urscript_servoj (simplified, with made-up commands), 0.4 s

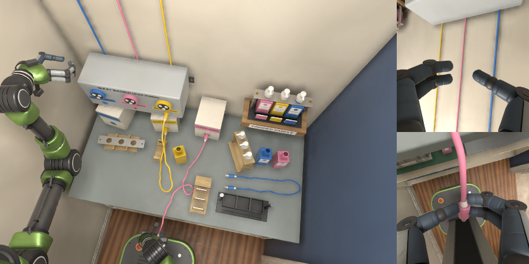R joints -54 -34 130 4 -60 147, 243 -50 804, 24 -14 -96, -17 -98 10, 8, tips 0 -12 126, 12 11 130, -12 14 130. L joints 12 61 112 -2 -104 -109, 706 279 1440, 77 -42 -47, 48 88 0, 29, tips 0 23 129, 12 -22 130, -12 -23 130. Torso joints 616. Base. Camera 251 -248 2173, 37 8 -93, 19 -98 -1
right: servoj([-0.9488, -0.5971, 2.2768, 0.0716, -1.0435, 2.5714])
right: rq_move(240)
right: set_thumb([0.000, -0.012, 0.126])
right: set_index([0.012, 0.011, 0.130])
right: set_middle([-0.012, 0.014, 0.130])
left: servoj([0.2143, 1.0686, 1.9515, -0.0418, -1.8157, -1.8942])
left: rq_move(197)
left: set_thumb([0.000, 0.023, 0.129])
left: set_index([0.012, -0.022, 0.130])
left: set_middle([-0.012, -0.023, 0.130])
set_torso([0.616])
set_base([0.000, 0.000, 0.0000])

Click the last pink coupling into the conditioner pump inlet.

right: servoj([-0.9453, -0.4663, 2.3071, 0.1875, -1.3397, 2.3331])
right: rq_move(255)
right: set_thumb([0.000, 0.011, 0.108])
right: set_index([0.012, -0.009, 0.117])
right: set_middle([-0.012, -0.007, 0.118])
left: set_thumb([0.000, 0.024, 0.129])
left: set_index([0.012, -0.023, 0.130])
left: set_middle([-0.012, -0.022, 0.130])
set_base([0.000, 0.000, 0.0002])
